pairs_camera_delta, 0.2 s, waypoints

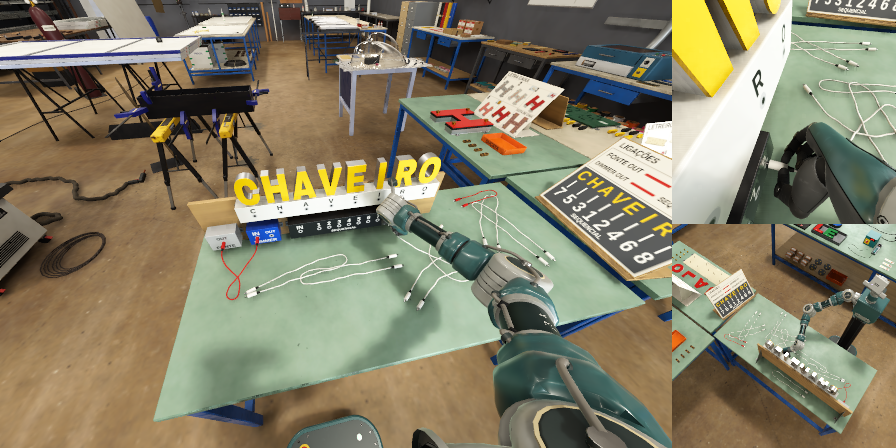R 203 1 861, -30 23 92, 95 13 28, 1, tips 16 35 106, 19 56 110, 7 45 63, -10 43 56, -22 42 51. Base. Head -11 46. Camera 668, 0 -70 -72

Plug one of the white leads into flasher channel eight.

position x=-2 y=-4 z=+3 rotation rx=+0.2 ry=-0.1 rz=+0.0 grip=-1 thumb thumb_x=+5 thumb_y=+22 thumb_z=-14 index index_x=+5 index_y=-22 index_z=-18 middle middle_x=+0 middle_y=+0 middle_z=+0 ring ring_x=+0 ring_y=+0 ring_z=+1 little little_x=+0 little_y=+0 little_z=+0 | base forward=+0 left=+0 turn_left=+0.0 | head pan=+0.1 tilt=+0.0
